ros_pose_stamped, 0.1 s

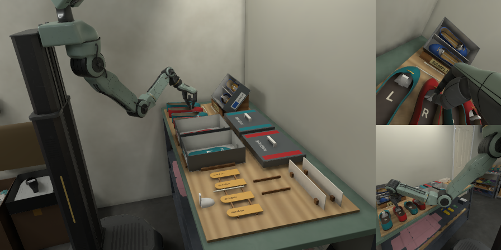R 583 466 75, 2 -2 -100, 100 -8 3, 0, tips 20 47 149, 22 67 151, 8 53 78, -13 51 69. Base. Camera 333 -1349 767, 11 90 -41, 99 -15 -7
pose: {position: {x: 0.5833, y: 0.4664, z: 0.0754}, orientation: {x: 0.735, y: 0.678, z: 0.000, w: 0.017}}
gripper: {position: 0.0000}
thumb: {thumb_x: 0.0196, thumb_y: 0.0467, thumb_z: 0.1490}
index: {index_x: 0.0217, index_y: 0.0670, index_z: 0.1505}
middle: {middle_x: 0.0080, middle_y: 0.0532, middle_z: 0.0779}
ring: {ring_x: -0.0133, ring_y: 0.0512, ring_z: 0.0687}
base: {forward: 0.0000, left: 0.0000, turn_left: 0.000}

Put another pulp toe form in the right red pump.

pose: {position: {x: 0.5829, y: 0.4651, z: 0.0752}, orientation: {x: 0.736, y: 0.676, z: 0.000, w: 0.017}}
thumb: {thumb_x: 0.0206, thumb_y: 0.0538, thumb_z: 0.1470}
index: {index_x: 0.0228, index_y: 0.0594, index_z: 0.1486}
middle: {middle_x: 0.0080, middle_y: 0.0532, middle_z: 0.0777}
ring: {ring_x: -0.0132, ring_y: 0.0512, ring_z: 0.0686}
base: {forward: -0.0001, left: 0.0000, turn_left: 0.000}
